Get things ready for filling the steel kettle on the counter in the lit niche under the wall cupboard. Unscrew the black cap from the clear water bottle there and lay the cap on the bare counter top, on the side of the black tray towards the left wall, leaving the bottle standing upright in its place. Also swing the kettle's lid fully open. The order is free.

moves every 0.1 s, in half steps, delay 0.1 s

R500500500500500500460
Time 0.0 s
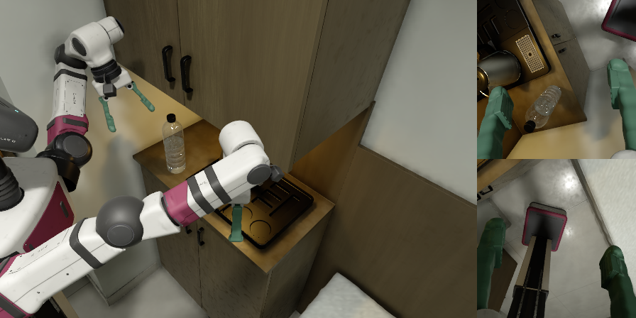C542 R508652372500600500502500400100e460616341 L437636440531595493420522444100e386614482

R502502499 L508508494499502498500
R503504501 L523520487497504499500
R507508500502500499500 L539532479495504496500
R510512500e508518494 L549540469496498491500
R512512499503498498500 L559548463496492483500
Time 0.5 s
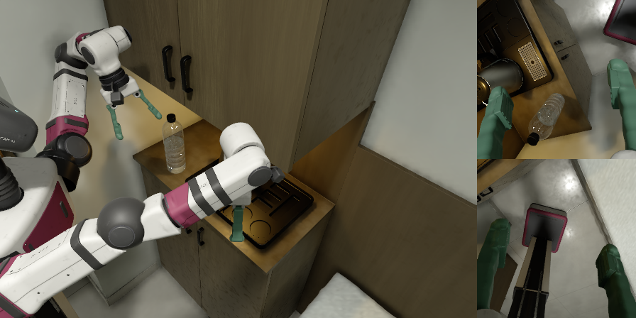C542 R509653372501600501502501400088e460616341 L443641436533594490420523445100e387613482

R512514499 L563552457499484477500
R511514498503500498500 L561556454497484473500
R511512498502500496500 L555562456494488473500
R512514499502500496500 L541566458486500476500
R514516503503498498500 L529568461478516478500
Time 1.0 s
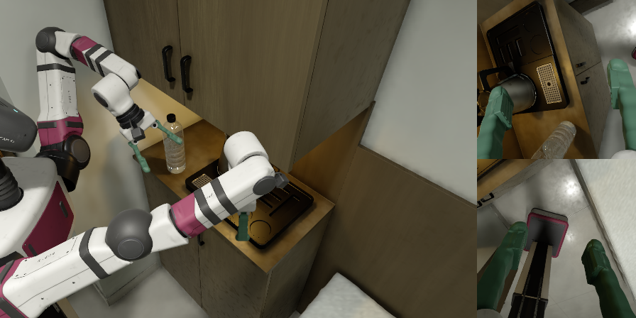C542 R512657372503600503503503400060e463622339 L459658425553585493433537436100e386597468

R513516505503498498500 L521562467472524483500
R512514507 L515552473470528484500
R512516504501500497500 L513542477470526484500
R510514500502500496500 L513536477470522481500e527622576
R508512497 L517532479475518481500e520650573
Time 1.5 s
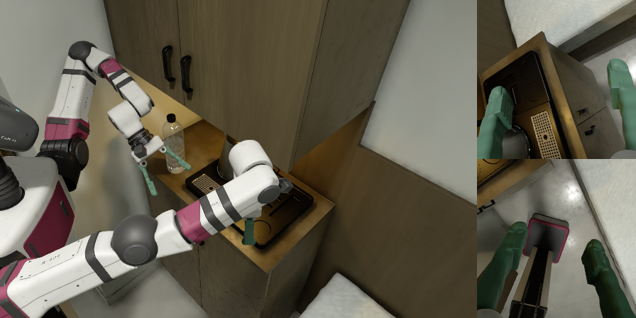C542 R516661373505600505504505400060e465625338 L465673417560569460424532443100e396612481

R508510497501498497500 L519526482478510481500e516650552
R507510500502498496500 L520524487479506483500e507628529
R509512499 L524528486476502482500
R509514496502500499500 L532536483474498479500
R509514499502500496500 L535542484473490477500
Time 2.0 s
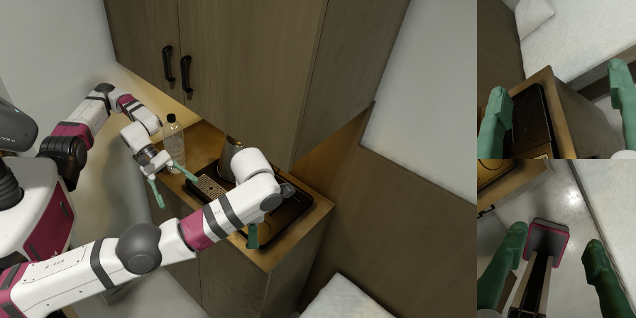C542 R518664372508599507505507400060e466630337 L471681412567545441426533441100e399652493

R510516500502500496500 L536546485471482479500
R511516498503498498500 L533550485472476483500
R509514496503498498500 L528554488473472489500
R509516496504500495500 L519556497476470492500
R508516497504500495500 L507556510478468493500
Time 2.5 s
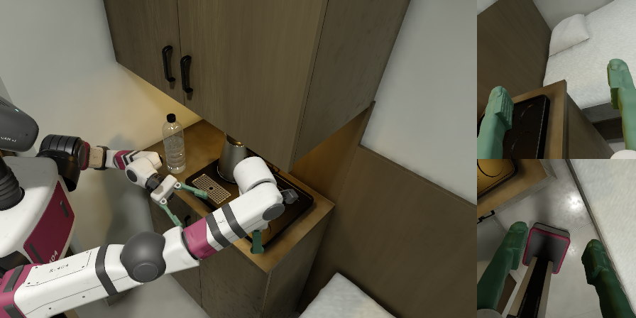C542 R521669372510599509506509401060e468634336 L480695409584517449446525420100e389703473

R509516499 L494552531483464492500
R507516500503498498500 L481546554486462493500
R506514501502498496500 L474534566490466492500
R506512498502500496500 L474520566496470493500e442494467
R506512498 L478512563496472493500e452496465
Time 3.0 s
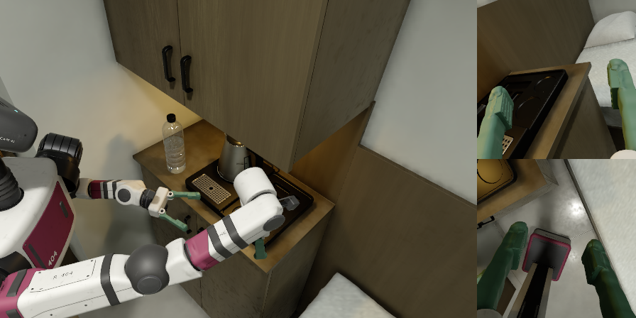C542 R523673372514598512507511401060e469641334 L476707421597506477477517404100e367714448

R506514498503500498500 L474510573497468495500e455496458
R508516497502498496500 L468508584498462497500e455488470
R507516496502498496500 L464504587498458497500
R505516497504500495500 L463504585496456498500
R505518497504500495500 L464504580493458497500
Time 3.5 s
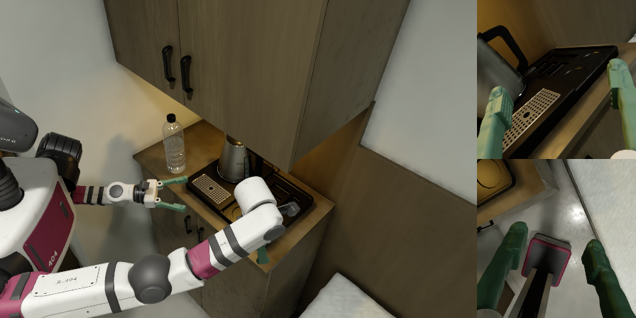C542 R525677371516598515508514401060e470646332 L468710443599502510510515402100e354711441

R505518497503498498500 L463502571493458497500
R506518498503498498500 L465502562492458498500
R505518497504500495500 L466502557490458500500
R504518495 L467500551487458499500
R504518495502500496500 L468498546487460499500
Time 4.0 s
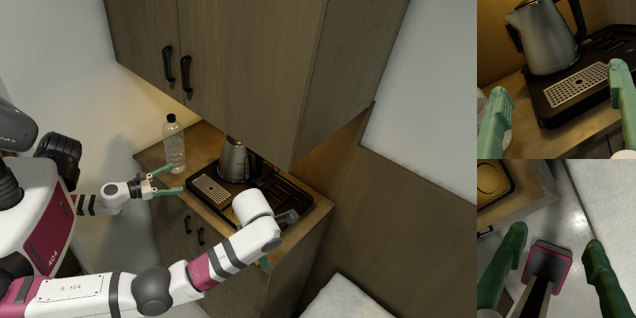C542 R526682370520596518509517402060e470654330 L457711461588504547547508412100e350711429

R502518496502498496500 L470496542487460499500
R502518496502498496500 L474496540486460500500
R502516496502500496500 L475496538487460502500
R502518496502500496500 L476496536485460503500
R503518498501500494500 L477496535484462506500
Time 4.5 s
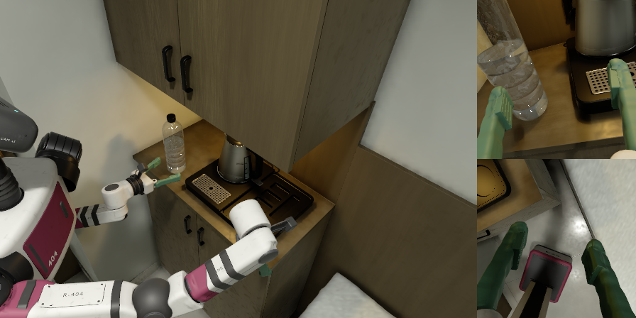C542 R527687369523595520511518402060e469661328 L449711473564514575576499435100e357715415

R503518498501500494500 L478496532484464508500
R502516496502500496500 L482494527482468510500
R502514496502500496500 L485494520484472508500
R502512499501500497500 L488494515488478508500
R502508499501500497500 L494492509492484506500
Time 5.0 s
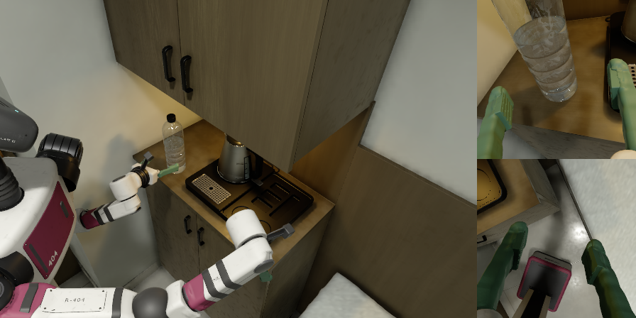C542 R528692368528594522511519403060e468667326 L443711480538531587592500461100e371721416

L496492505
L499496503497496499500
L500498500
hold
hold
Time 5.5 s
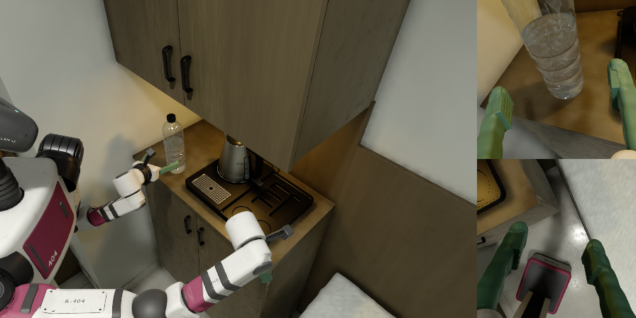C542 R528692368529593522512519403060e468669326 L442710481532535588594500466100e376723420

hold
L506504516504500499500
L512508533508500497500
L516512545509500496500
L517512554511500495500
L519510557509502496500
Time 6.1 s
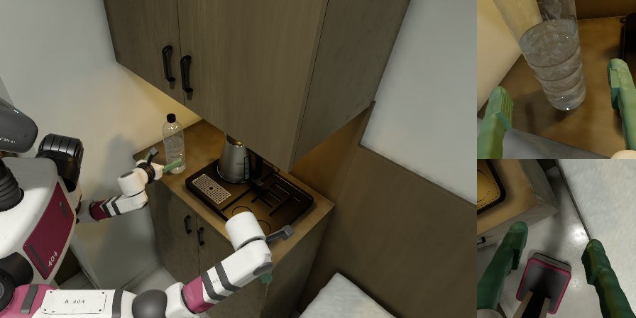C542 R528692368529593522512520403060e468669326 L445711487532529590594500466100e374722430

L521508556506502498500
L519506550
L516504545
L514502534
L508502523
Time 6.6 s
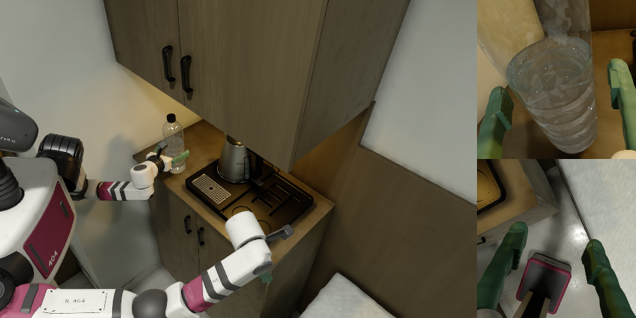C542 R528692368529593522512519403060e468669326 L450714502533524591594500466100e374716451

L503500512
hold
hold
L501500497500500500471
hold
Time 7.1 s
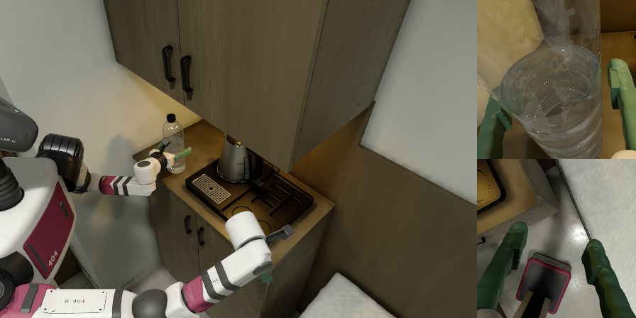C542 R528692368528593522512519403060e468669326 L451714506533524591594500466100e374714455

L500500500
hold
hold
hold
hold
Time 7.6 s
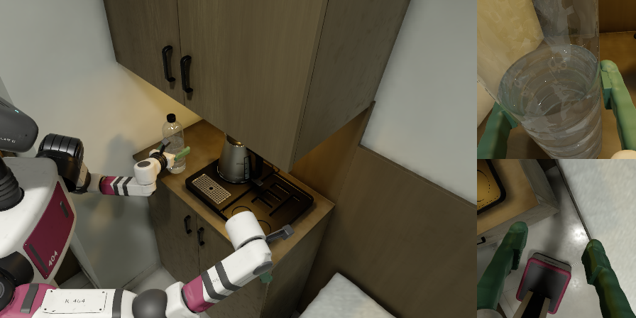C542 R528692368528593522512519403060e468669326 L451714506533524591594500466081e374714454

hold
hold
hold
hold
hold
R500496500 L500496500
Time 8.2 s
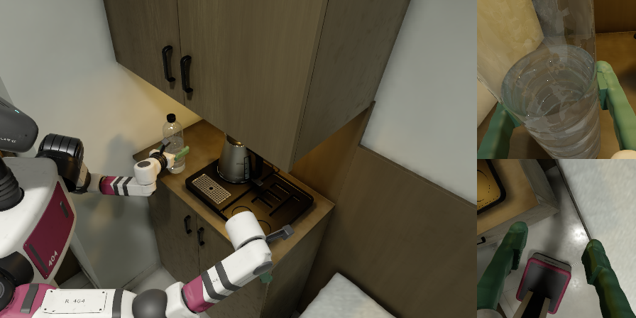C542 R528692368528593522512519403060e468669326 L451714506533524591594500466075e374714454

R500486500e500486500 L500484500e502486499
R499470498e500470500 L500468500e502468499
R498456497e500458500 L499452498e501458502
R497446495e503452501 L497440495e504456507
R498452497e501456502 L497444495e503458505
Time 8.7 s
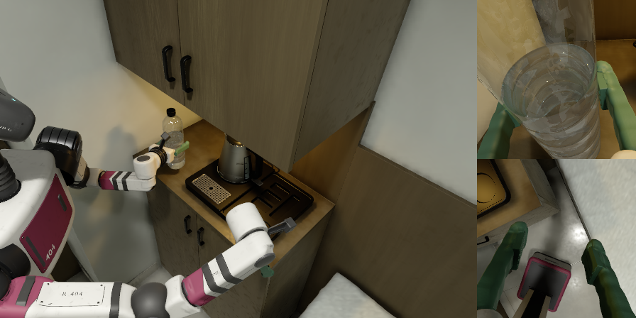C542 R528686368528593522512519403060e468663326 L451708506533525591594500466075e375708455

R499460498e500460500 L499454496e503460501
R499462498e500462500 L501458497e502462499
R499462498e500462500 L500460500e502462499
R499462498e500462500 L499460498e500460500
R499464498e498464501 L498460497e501462497
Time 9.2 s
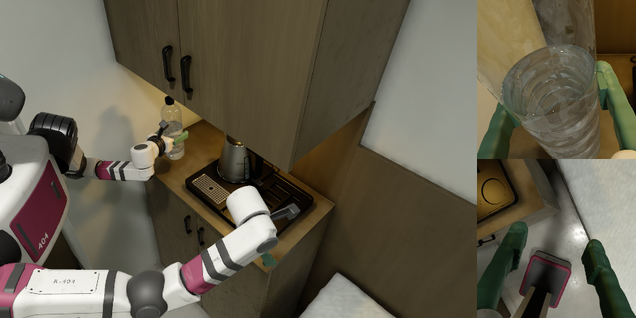C542 R528673368528593522512519403060e468651326 L451694506533524591594500466075e375697456

R498472497e497470499 L498470497e498464494
L498484497e498478494
hold
hold
hold
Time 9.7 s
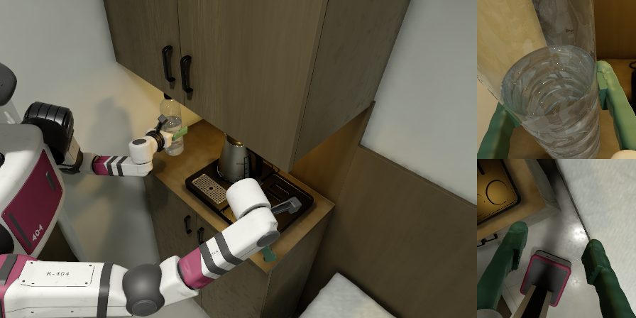C542 R528669368528593522512519403060e468645326 L451690506533524591594500466075e374690454

hold
R498496497 L504498485500504500500
R499496496498498501500 L511500471498508501500
R501496494 L520502458497512499500
R501496494499500503500 L527504448497516499500
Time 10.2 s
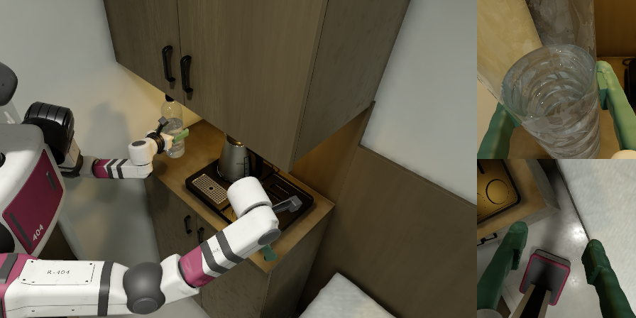C542 R528668368528594521512519403060e468644326 L453690502537525589592500462075e375692451

R501496494499500503500 L535506438498520497500
R501494494498498504500 L544504429499524496500
R501494494 L556502421501526494500
R501494494498498501500 L567498416502530492500
R502496496499498503500 L575496418503530491500
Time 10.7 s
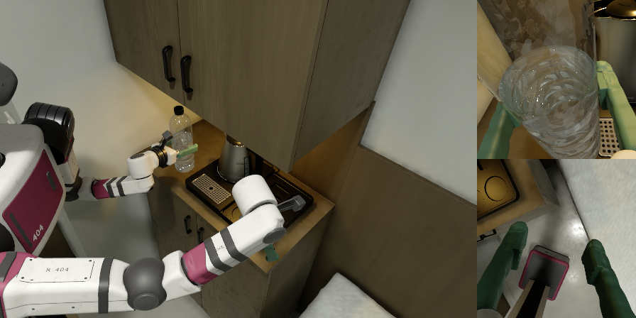C542 R529667367525595520513518402060e469641326 L466692483555524580583497444075e379698433

R501496497499500503500 L577494421505530489500
R499496498498500501500 L579492425505530489500
L582492428505528489500
L584490431506526491500
L584490431507526493500
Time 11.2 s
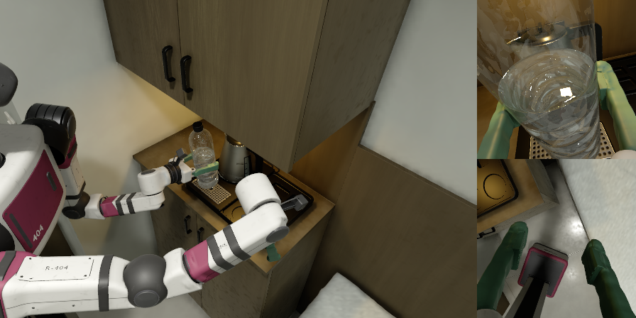C542 R529666367523595519513517402060e469638327 L488691463576514564565493424075e389700418

L585490433507524493500
L586490435506522494500
L587490436505522497500
L587492436505522497500
L587494436503520498500
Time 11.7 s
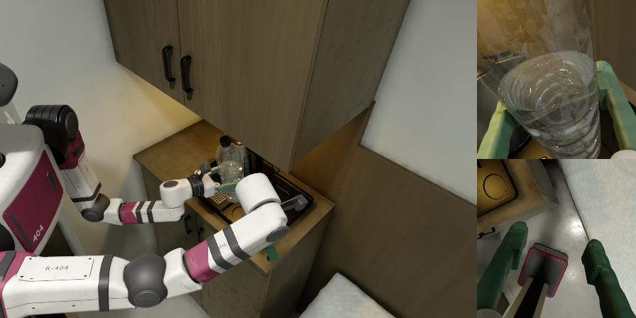C542 R529666367523595519513517402060e469638327 L512689445588506548548496412075e404699415

L587496436504518499500
L585500436504518502500
L583504434502518503500
L581506431501518504500
L576510427501518504500
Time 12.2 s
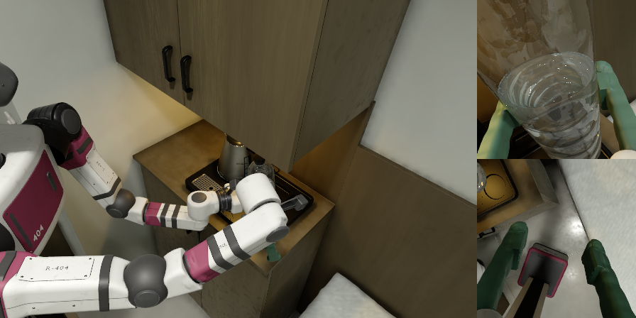C542 R529667367524595519513517402060e469638327 L537690427594505533533499406075e423694415

L568514423502520506500
L562520417503520508500
L549528412504520507500
L533532406506522506500
L509536402509524503500
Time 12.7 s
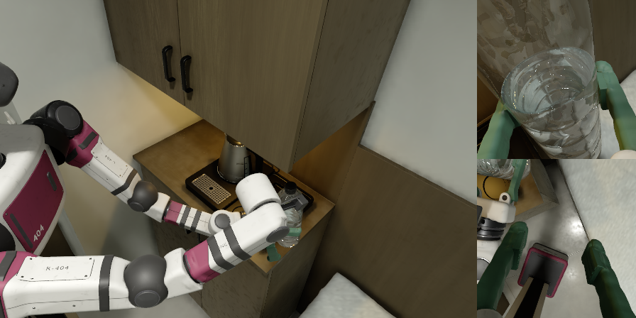C542 R529667367523595519513517402060e469638327 L554696404598509516516504401075e442682413

L489538406512524499500
L473536417512522497500
L466528431514520495500
L466522446513516494500
R497498499 L469514458510512493500
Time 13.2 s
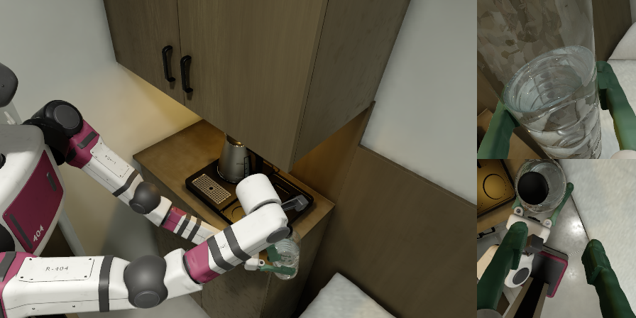C542 R529667367523595520513517402060e469638327 L549706382600506497496516401075e445679408

L474508469508510494500
L481504479505508497500
L489500488503504498500
hold
hold
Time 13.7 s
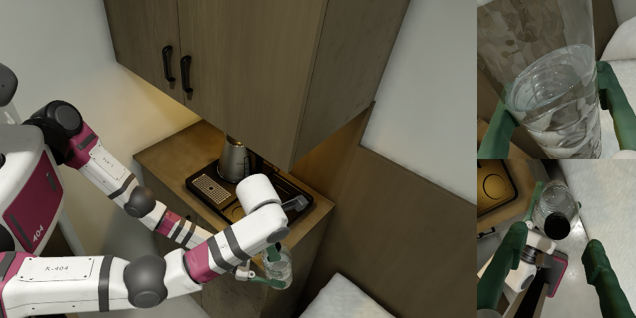C542 R529667367523595520513517402060e469638327 L544709375600503491490522403075e441682407

hold
hold
hold
R496498501 L496494501
R493496500
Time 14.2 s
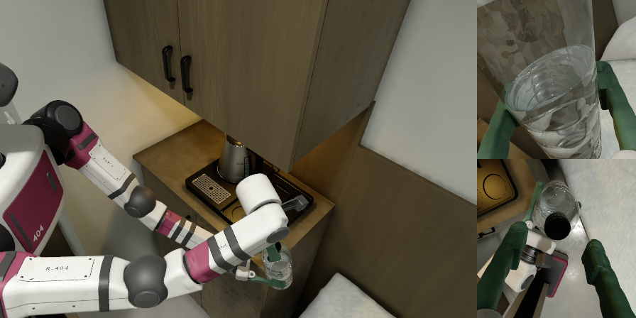C542 R529667367523595520513517402060e469638327 L544709375600503491490522403075e441681407

hold
hold
hold
R500502500506524506492
R501504502513552513500
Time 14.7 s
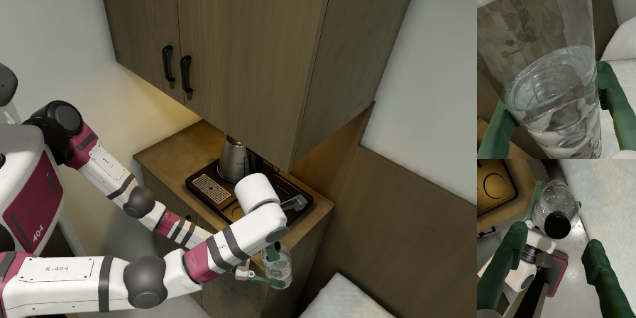C542 R529666367523595520511518402060e469638327 L544709375600503491490522403075e440682407

R499504503517576518500
R499506503521592520500
R501508502523596520500
R501508502522598522500
R501508502522598522500
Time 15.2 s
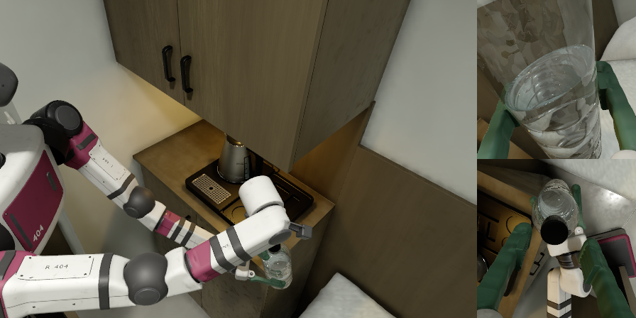C542 R530669367521596520435529430052e469637327 L544709375600503491490522403075e441682407

R501508502521598520500
R501508502521600520500
R499508503521600520500
R501508502521598520500
R502506503521598520500
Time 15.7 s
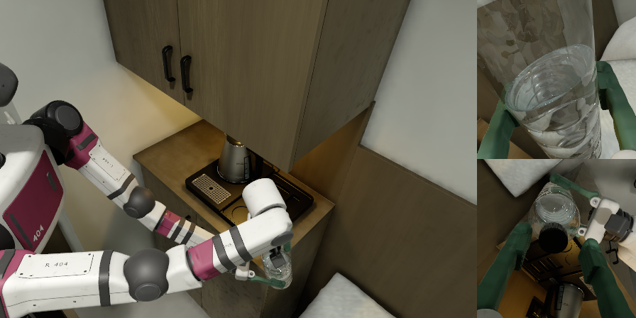C542 R531672368520596519403516520052e469636328 L544709375600503491490522403075e440682407

R501506502521600520500
R501508502521600520500
R501510502519598521500
R502508503519594521500
R499504503516578516500
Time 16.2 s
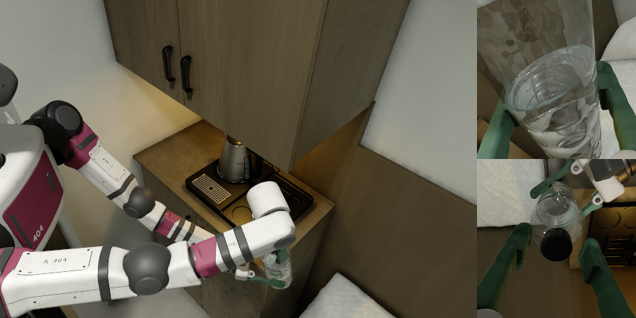C542 R532674369519596519452493587052e470633330 L544709375600503491490522403075e440682407

R498502501509556510500
R498500501506530506500
hold
hold
R497500499500500500475
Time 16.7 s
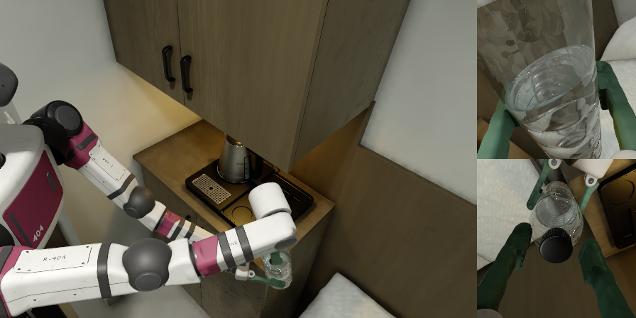C542 R533675369518597519495481598052e470631330 L544709375600503491490522403075e440682407

R499502498500500500474
hold
hold
hold
hold
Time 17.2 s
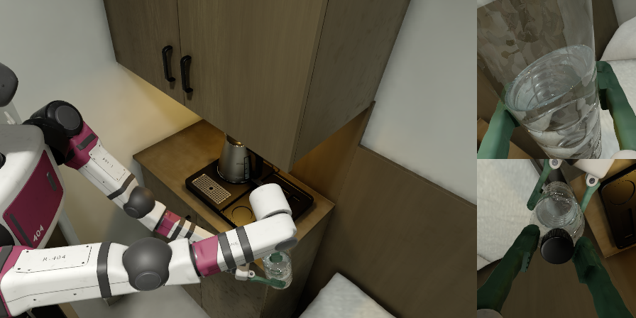C542 R533676369518597519495481598032e470630330 L544709375600503491490522403075e440682407

hold
hold
hold
R496498501499498498500
R496498501498488497500
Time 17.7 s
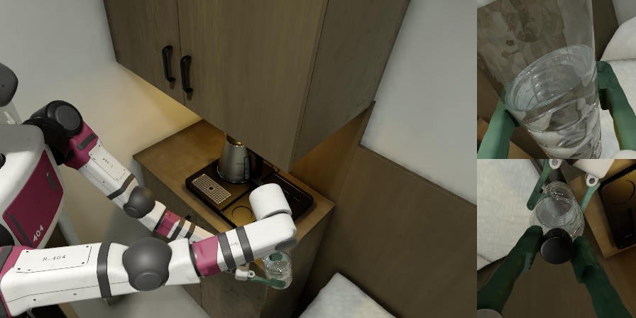C542 R533676369518597519495481598030e470630330 L544709375600503491490522403075e441682407

R497498499494474494500
R497498499492458491500
R497498499491444490500
R497498499487430487500 L499496498
R497498499484418484500
